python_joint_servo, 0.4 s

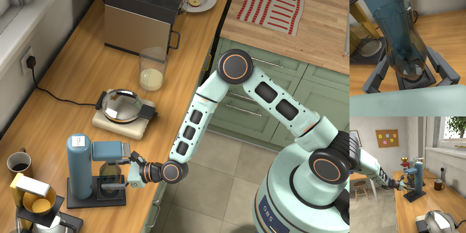R joints 67 68 47 114 11 -60 -49, 615 -349 114, 74 -53 -41, -58 -82 0, 80. Torso joints 297. Camera 947 375 1469, -38 -49 -78, -87 47 13
arm.servo_j([1.173, 1.195, 0.824, 1.988, 0.186, -1.042, -0.851])
arm.gripper.move(0.080)
torso.move(0.297)

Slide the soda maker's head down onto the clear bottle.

arm.servo_j([1.252, 1.084, 0.885, 2.228, 0.229, -1.146, -0.832])
arm.gripper.move(0.040)
